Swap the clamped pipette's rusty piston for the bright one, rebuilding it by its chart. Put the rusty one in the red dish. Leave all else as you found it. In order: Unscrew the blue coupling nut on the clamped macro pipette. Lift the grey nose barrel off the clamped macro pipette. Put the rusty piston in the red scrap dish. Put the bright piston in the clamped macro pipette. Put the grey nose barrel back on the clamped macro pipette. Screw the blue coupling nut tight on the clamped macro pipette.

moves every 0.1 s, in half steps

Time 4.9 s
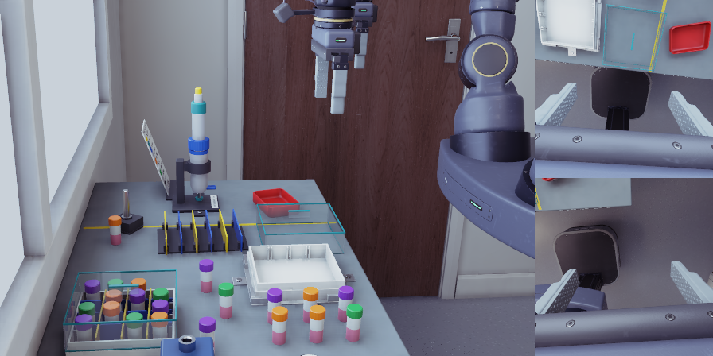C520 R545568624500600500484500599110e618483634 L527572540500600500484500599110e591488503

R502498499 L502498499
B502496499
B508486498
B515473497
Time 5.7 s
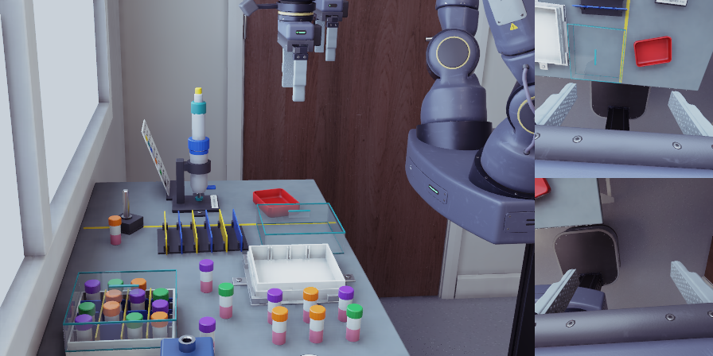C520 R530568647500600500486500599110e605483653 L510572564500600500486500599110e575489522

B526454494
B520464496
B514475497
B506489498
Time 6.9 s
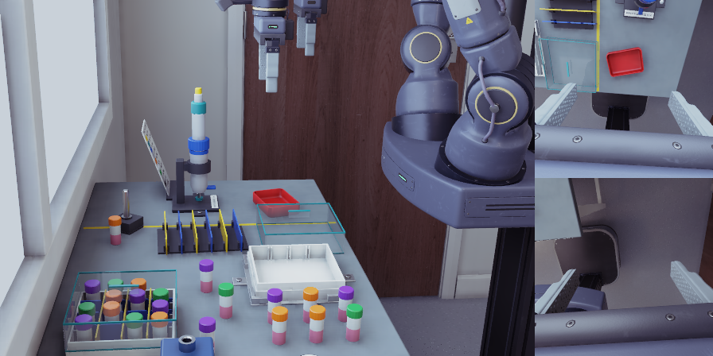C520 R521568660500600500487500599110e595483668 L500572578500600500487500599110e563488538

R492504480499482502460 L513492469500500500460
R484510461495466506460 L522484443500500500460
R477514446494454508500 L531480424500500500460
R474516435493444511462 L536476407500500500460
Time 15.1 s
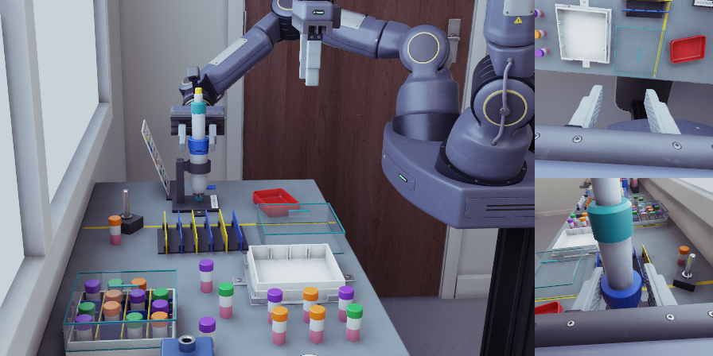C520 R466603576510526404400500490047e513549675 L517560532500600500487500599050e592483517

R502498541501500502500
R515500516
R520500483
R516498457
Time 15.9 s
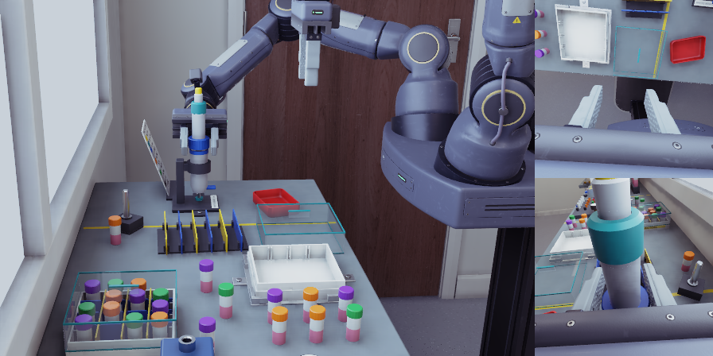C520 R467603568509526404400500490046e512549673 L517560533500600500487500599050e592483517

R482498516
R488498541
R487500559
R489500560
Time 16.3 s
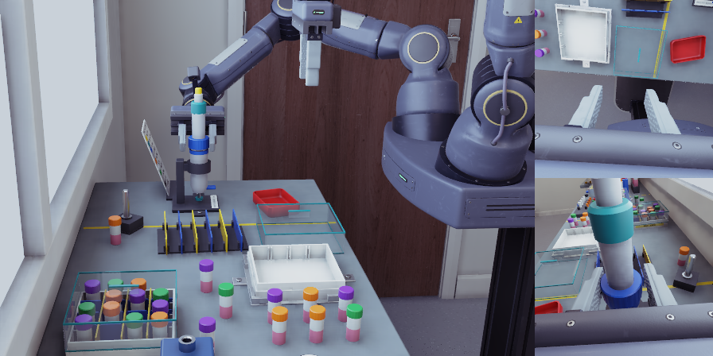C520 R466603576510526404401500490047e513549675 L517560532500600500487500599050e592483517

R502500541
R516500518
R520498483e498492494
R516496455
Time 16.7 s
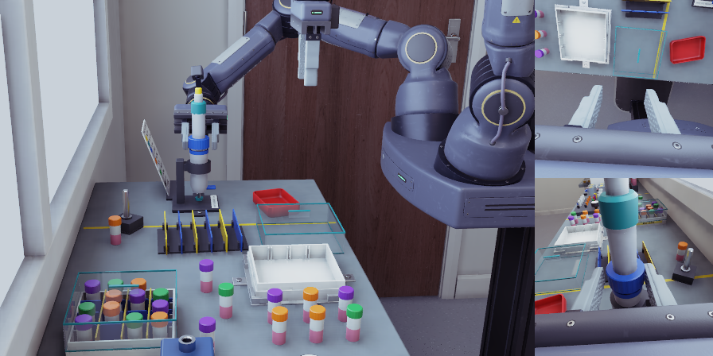C520 R467603578508526404400500491046e514548678 L517560533500600500487500599050e592483517

R515496441
R513496441
R500498460
R486498483
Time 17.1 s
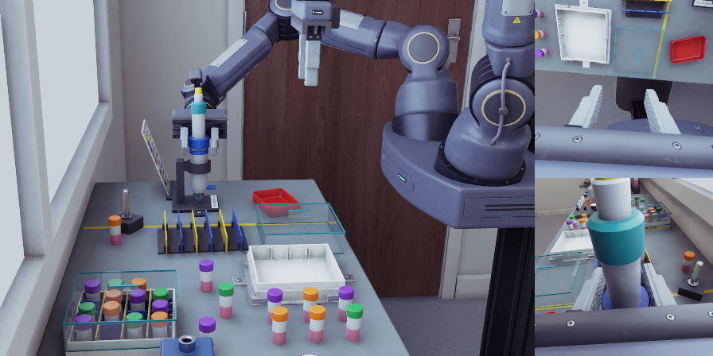C520 R468603568509526404400500490046e512548672 L517560533500600500487500599050e592483517

R482498518
R488498543
R485498559
R486498557
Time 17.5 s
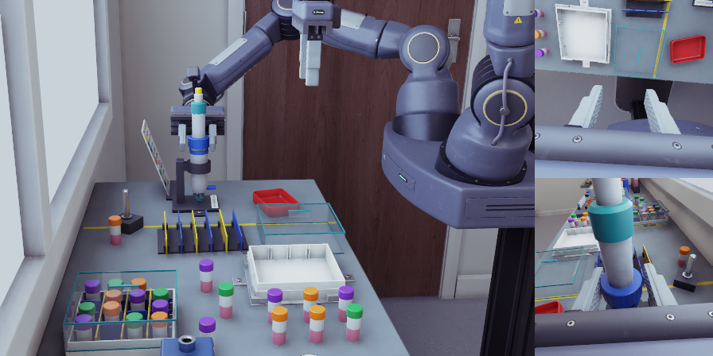C520 R466603576510526404401500490047e513549675 L517560533500600500487500599050e592483517

R489500539
hold
R492500507
hold
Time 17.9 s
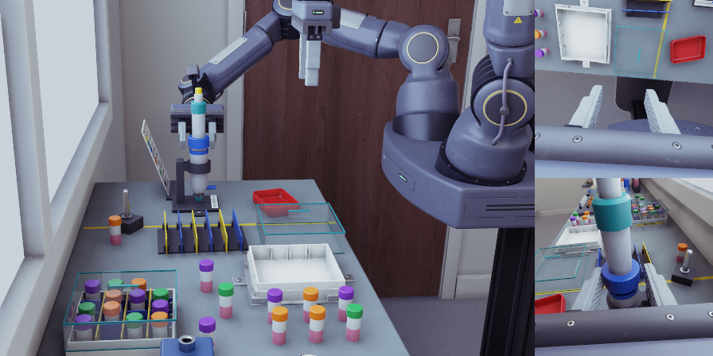C520 R466603579511526404401500489047e513549677 L517560532500600500487500599050e592483517

R494500506
R506500506
R516500505
R520498483
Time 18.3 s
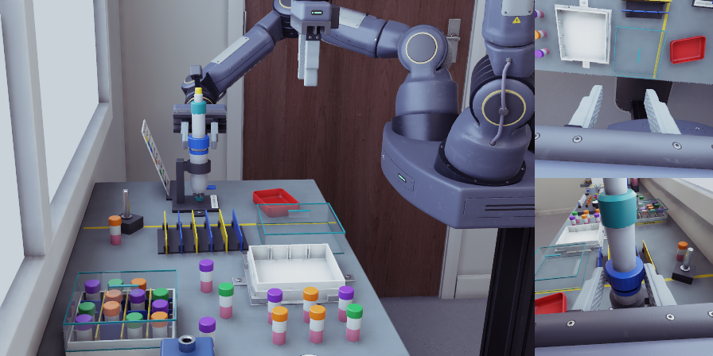C520 R467603580509526404400500491046e514548678 L517561533500600500487500599050e591483517

R516498457
R515496441
R513498441
R500498460
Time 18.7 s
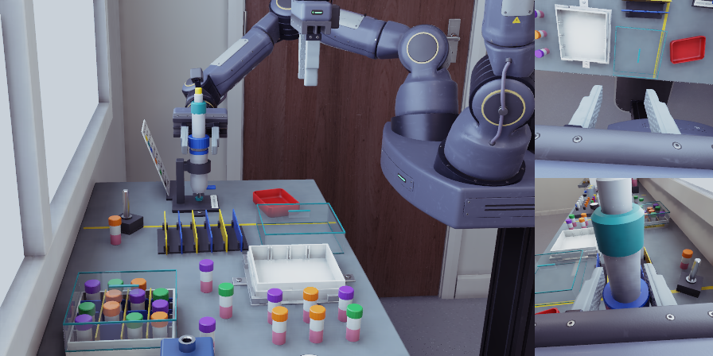C520 R468603569509526404400500491046e512548674 L517560533500600500487500599050e592483517

R486498483
R482498516
R488498543
R487500559
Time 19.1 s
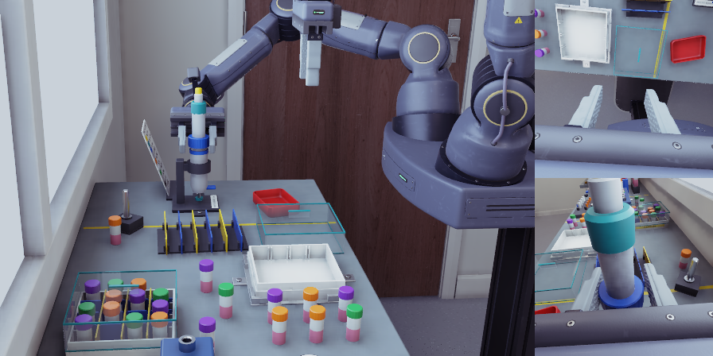C520 R467603573510526404400500490047e512549673 L517560532500600500487500599050e592483517

R488500558
R502500541
R515500516
R520498483
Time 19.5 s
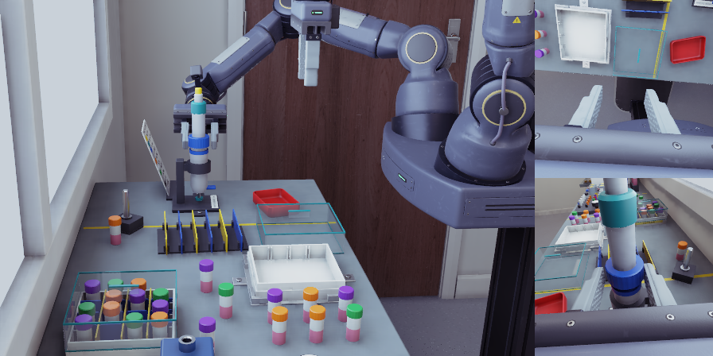C520 R467603579509526404400500491046e514548679 L517561533500600500487500599050e592483517

R516496457e491494478
R515496441
R513498441
R500498460
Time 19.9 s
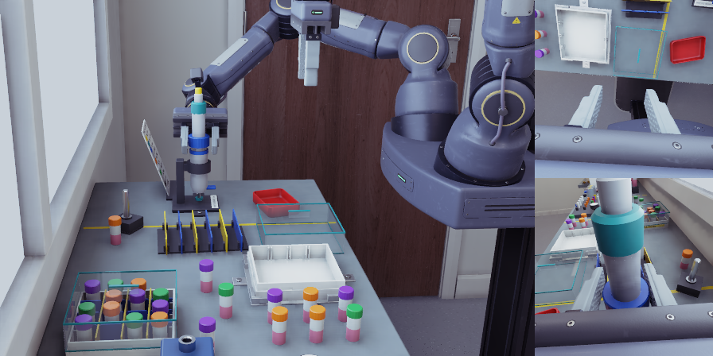C520 R468603569509526404400500491046e512548674 L517560533500600500487500599050e592483517

R486498483
R482498518
R486500544
R487500559
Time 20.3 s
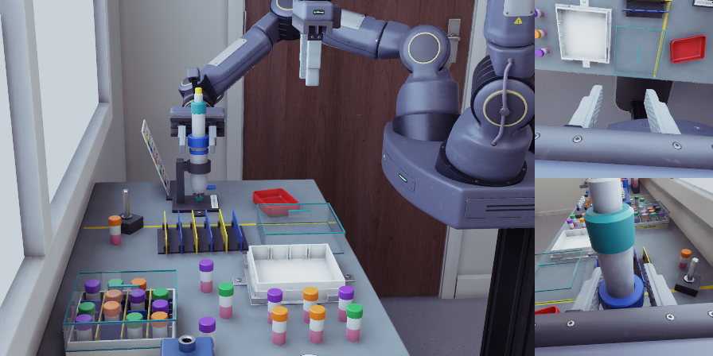C520 R466603573510526404401500490047e512549673 L517560532500600500487500599050e592483517

R488500558
R497500532
R506500506
R507500496
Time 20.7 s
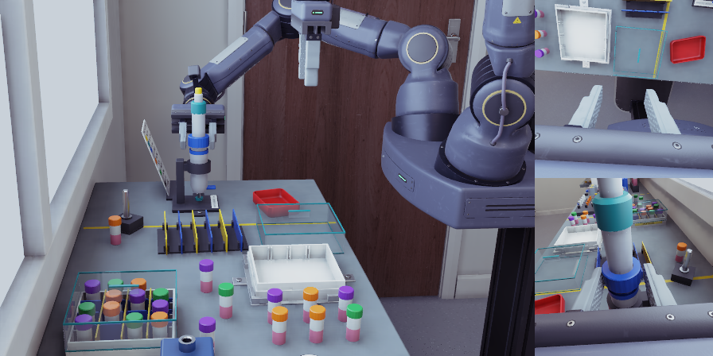C520 R466603578509526404400500490046e514548677 L517561533500600500487500599050e592483517

hold
hold
hold
R502492499508500500500
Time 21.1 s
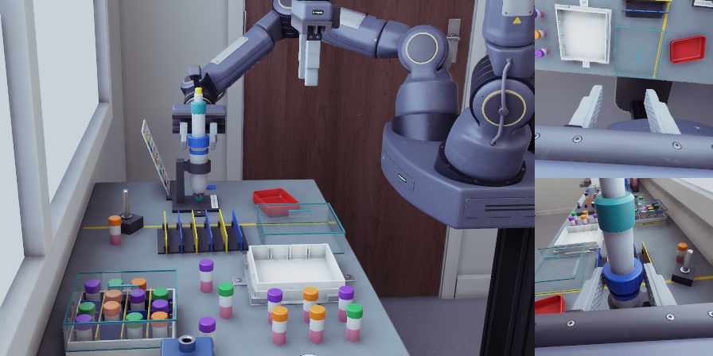C520 R467603578509526404400500490046e514548677 L517560533500600500487500599050e592483517

R502486499517500501500
R502478499528500504500
R502474499535500504500
R502470499539500505500
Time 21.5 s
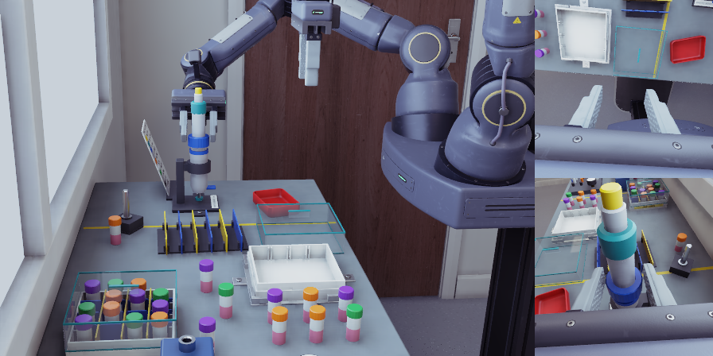C520 R467599578508546412400500490046e516535672 L517560533500600500487500599050e592483517

R502470501539500505500
R503474503532500503500
R502482501523500501500
R501490502513500502500
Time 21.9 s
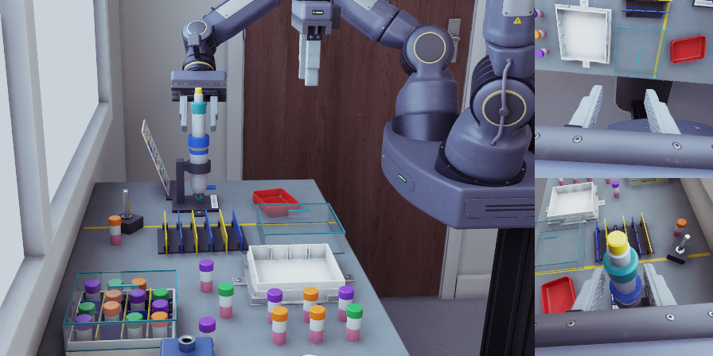C520 R467594578507564423400500490046e519521664 L517560532500600500487500599050e592483517

hold
R501500502500500500500
R502500499500500500460
R502498499500500500460
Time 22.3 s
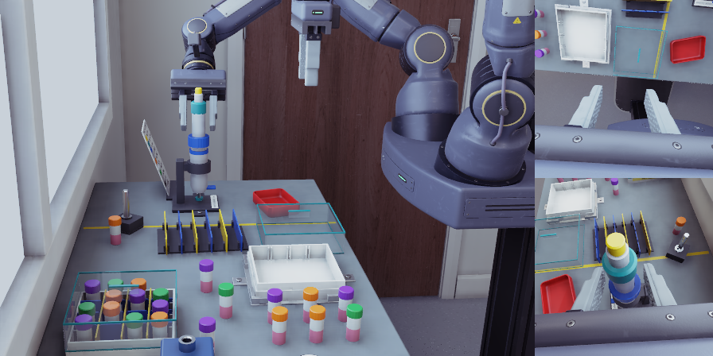C520 R466594579507565424400500491044e520520663 L517560533500600500487500599050e592483517

R504498499500500500460
R502498499500500500463
hold
hold
R502496501
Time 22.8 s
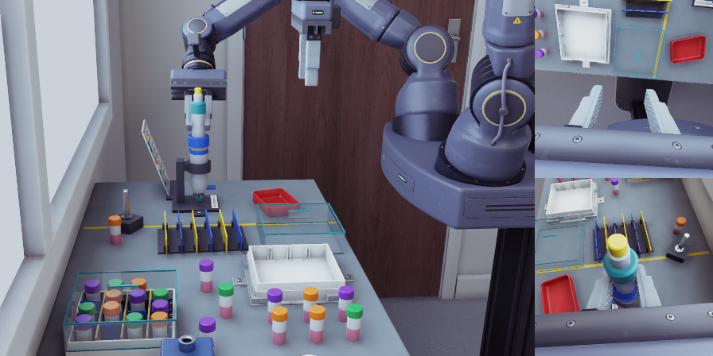C520 R466594579507565424400500491025e520520663 L517560533500600500487500599050e592483517

R502490501
R502482499
R502484499
R502488499
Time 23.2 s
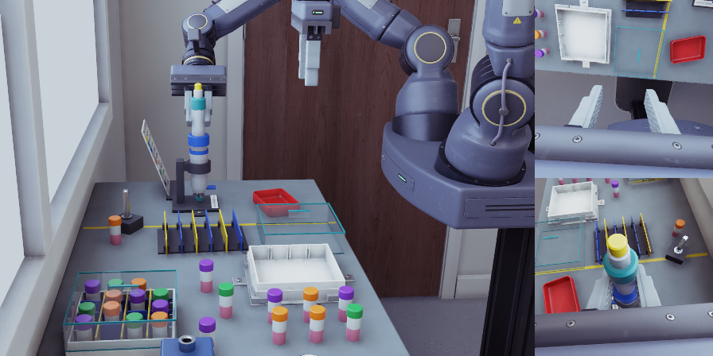C520 R466592579507565424400500491025e520518663 L517560533500600500487500599050e592483517

hold
hold
R502498501
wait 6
R502498501
hold
hold
hold
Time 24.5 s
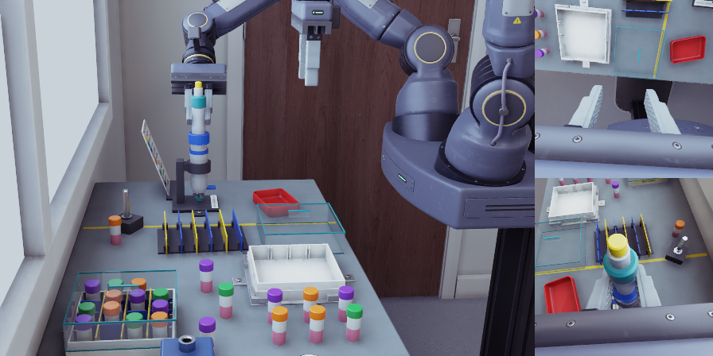C520 R467591579507565424400500491025e521518663 L517560533500600500487500599050e592483517

R502488499
R502474501
R502450501
R502432501
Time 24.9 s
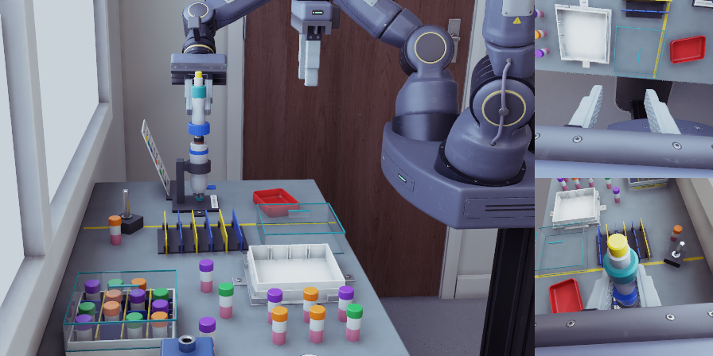C520 R467584579507565424400500491025e522516663 L517560533500600500487500599050e592483517

R503424503
R506428506
R518452524498504501500
R532482543498508501500 L501500502500500500484
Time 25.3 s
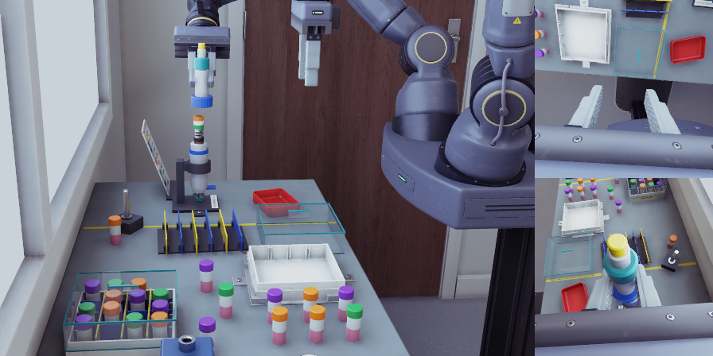C520 R469573582505564424400499493025e528509664 L517561532500600500487500599050e592483517

R547514565498512499500 L493502511500502500500
R556534573499514498500 L479508521500504500500
R553550570500512500500 L460518539500508500500
R543562558500510500500 L442526556501512502500
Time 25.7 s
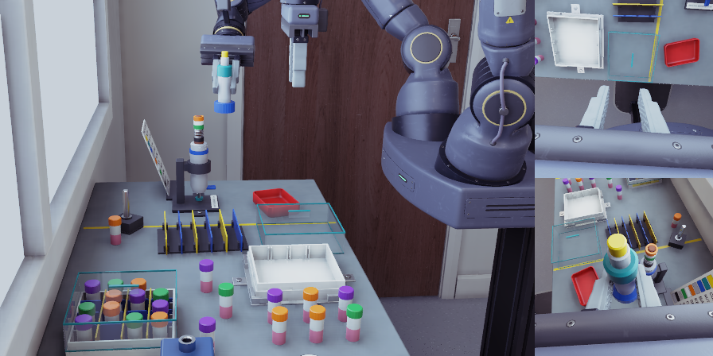C520 R479581596498564423400499502025e538504674 L511563538501600500491500600034e586484519

R528582537e495518525 L431532567501514502500
R514596517500502500500 L429532568501514502500
R505604503 L429530568500514500500
R502608501 L429530570500514500500
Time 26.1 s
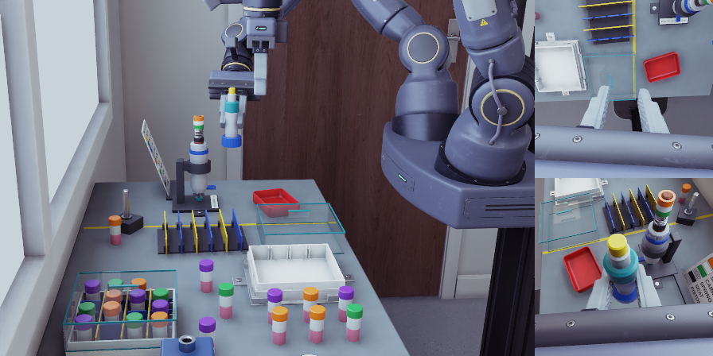C520 R481601600497564423400500503025e534512679 L495570553501600500502500600034e568488526

R502606499 L429532570501514502500
R502602499 L429532570501516502500
R504586499 L427532570501516502500
R502566501 L429532568501514502500
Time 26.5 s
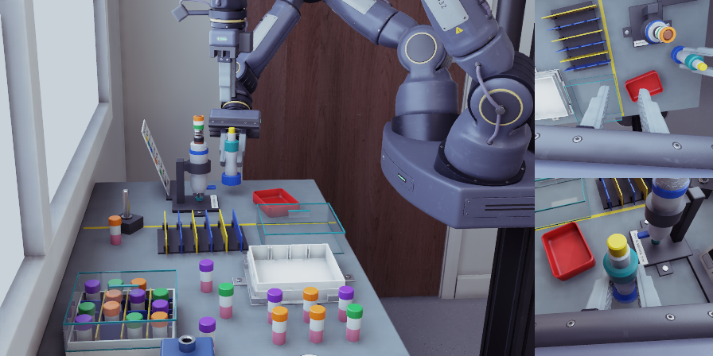C520 R482621600497564423400500503025e524527682 L480577568501600500512500599034e551496537

R502546499 L432532565501514502500
R502532499 L437528561501512502500
R502520499 L453520546501510502500
R502512499500502500525 L471512530501506502500
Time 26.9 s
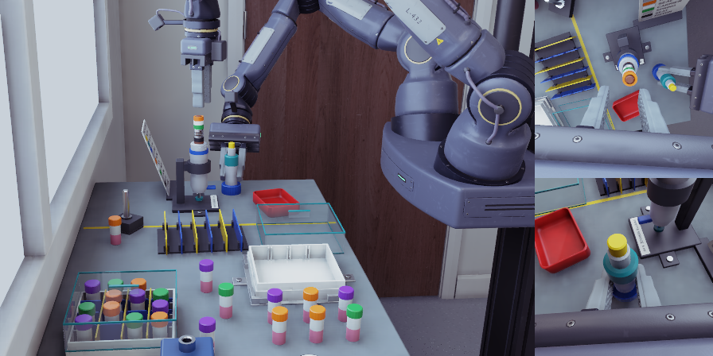C520 R482628600497564423400500504025e522533683 L468583579500600500521500598034e539508547

L486504510
hold
hold
hold
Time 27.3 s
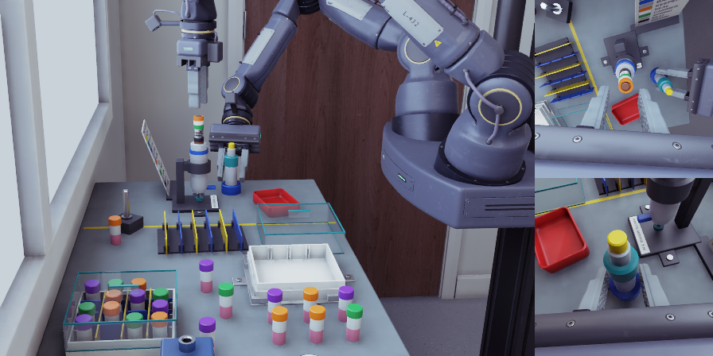C520 R482628600496564423400500504043e522534683 L466583580500600500521500598034e537510548

hold
R501498498 L504498499
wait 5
R503498497
hold
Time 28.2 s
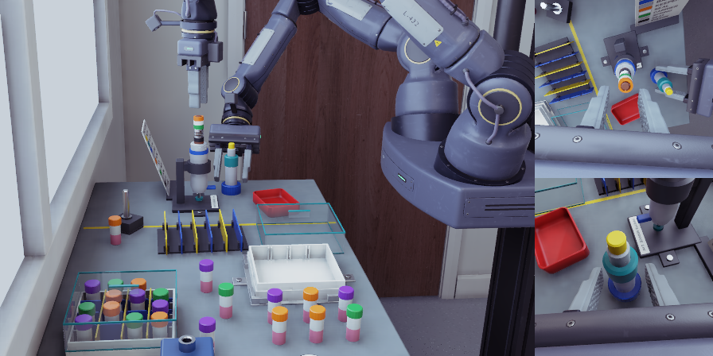C520 R481628600496564423400500505050e522534683 L467583580500600500521500598034e537510548

hold
hold
R502486501 L502512499500502500497
R502472506 L502528499
R501450510 L504550501
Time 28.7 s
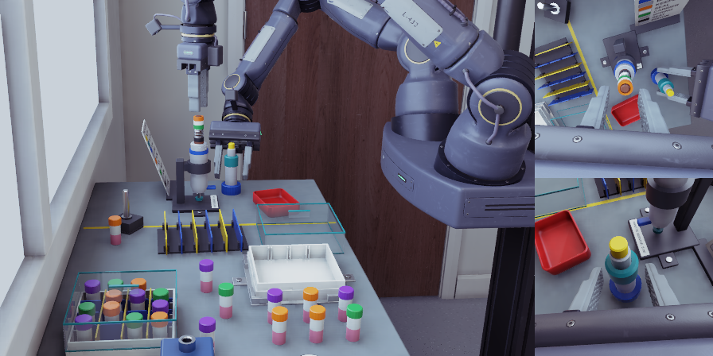C520 R482626600496564423400500505050e523532683 L467586581500600500522500598034e537510549

R502434514 L504560501
R503420518e533434492 L504564499
R503420518e535438491 L502552499
R498422515496498499500 L501534498502500499500
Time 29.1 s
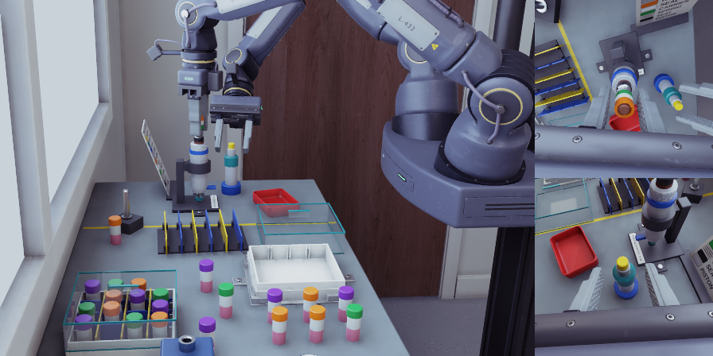C520 R482611604496564423400500505050e530519683 L467598581500600500522500598031e534514549

R491432511491496499484 L502518499
R477444507481496500500
R466456504473494500500 L502500499500500500469
R459464502469494501500
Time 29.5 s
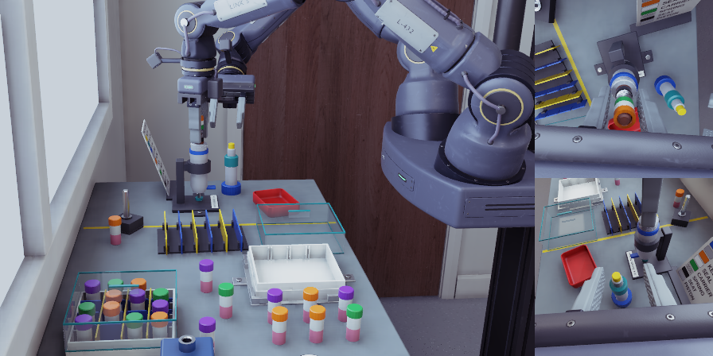C520 R477599606499554416400501501038e532519686 L467601581501600500522499598031e533515549

R456466501467494502500
R458468500466494500500
R463470501466494500500
R471478501475496499500
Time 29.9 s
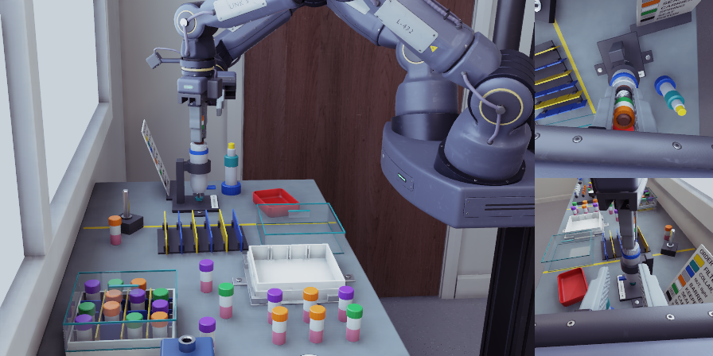C520 R468592606503532405400500496034e527531689 L467601581501600500522500598018e533515549

R484484501484498501500
R494490500
hold
R501498498
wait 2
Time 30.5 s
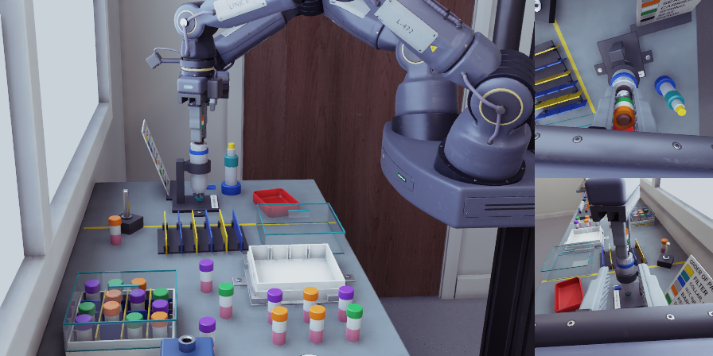C520 R465590607504525403400500496034e525535690 L467601581501600500522500598018e533515549

L504496499
L504492499
L504484499
L504474499
L502466499
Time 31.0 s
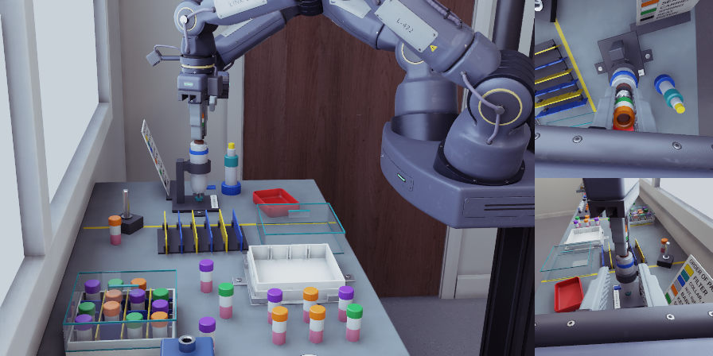C520 R465590607504525403400500496034e525535690 L467599581501600500522500598018e534514549

L501462498
L501458498
L503446497
L504448499
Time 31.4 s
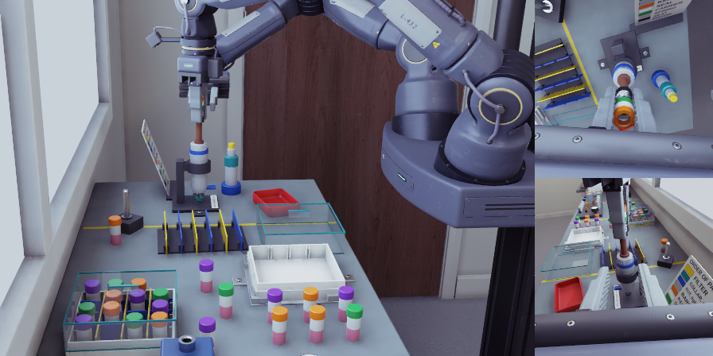C520 R465590607504525403400500496034e525535690 L467589581500600500522500598018e536511548

L502458499
L502472499
L503480497
L503486497
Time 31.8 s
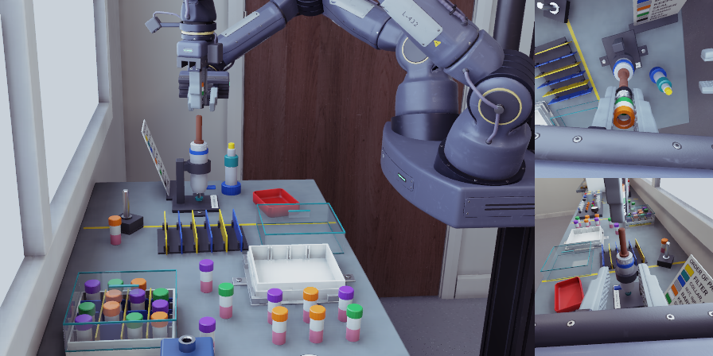C520 R465590607504525403400500496034e525535690 L467584581501600500522500598018e537510549

hold
hold
hold
R504502484500500500494 L505490494
R505504467 L510482484
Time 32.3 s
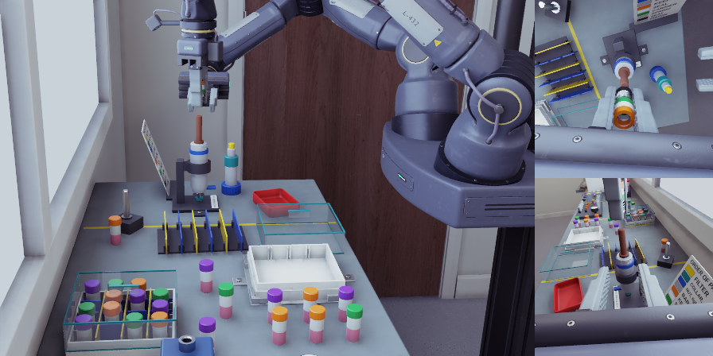C520 R465591605504525403400500496034e525536690 L467582580501600500522500598018e537510548

R505510442 L524476463
R506514423 L536476441
R509514412502500499500 L547478423
R507512414 L553484413
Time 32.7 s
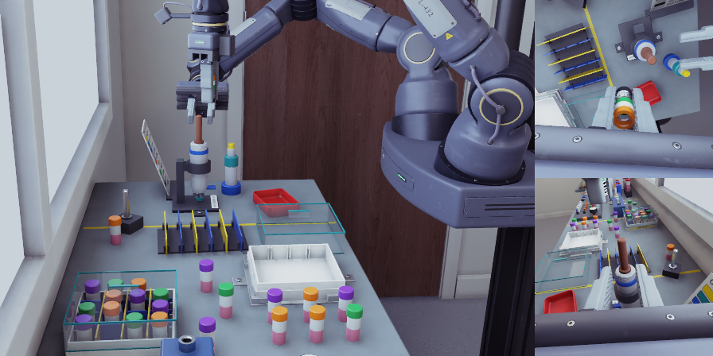C520 R466594590505526404400500495028e520538684 L474578568500600500522499598018e544502540

R506508429 L554486410
R504502444 L554486410
R504498465 L553488413
R504498478501500502472 L555488412
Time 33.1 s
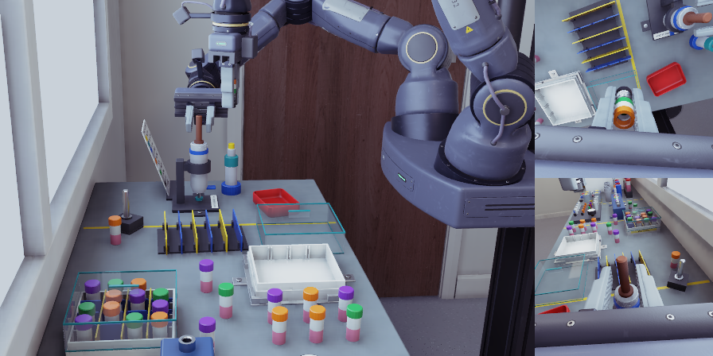C520 R467595579505526404400500495028e517540679 L485576549500600501522499598018e556494528

L554486410
R503498495 L554486410
R502498499 L552488411
L552488411
